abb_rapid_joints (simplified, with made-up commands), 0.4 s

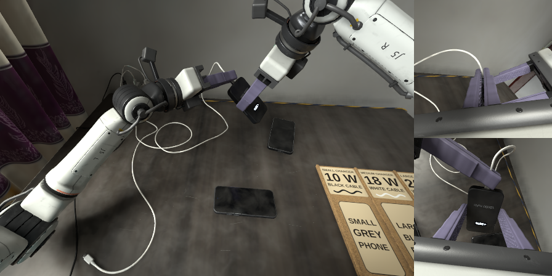R joints 85 26 -62 85 -106 88 -9, 600 -66 168, 37 30 -88, 86 -47 20, 68. L joints 41 23 -35 104 -132 38 44, 626 -12 206, 69 -72 -9, -47 -54 70, 5. Torso joints 216. Base. Head 5 44. Camera 152 7 439, 72 6 -70, 9 -100 0
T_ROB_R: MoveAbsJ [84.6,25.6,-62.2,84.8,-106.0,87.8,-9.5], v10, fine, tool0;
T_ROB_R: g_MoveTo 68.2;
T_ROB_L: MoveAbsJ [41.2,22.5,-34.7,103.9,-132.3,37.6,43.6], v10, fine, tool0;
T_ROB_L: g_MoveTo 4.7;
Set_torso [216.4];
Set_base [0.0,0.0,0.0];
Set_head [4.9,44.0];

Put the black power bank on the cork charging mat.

T_ROB_R: MoveAbsJ [84.8,25.6,-62.2,84.8,-105.8,87.8,-9.5], v150, fine, tool0;
T_ROB_R: g_MoveTo 58.2;
T_ROB_L: MoveAbsJ [41.3,22.6,-34.7,104.0,-132.4,37.6,43.9], v150, fine, tool0;
T_ROB_L: g_MoveTo 0.3;
Set_torso [258.7];
Set_base [0.0,0.1,0.0];
Set_head [5.0,43.9];
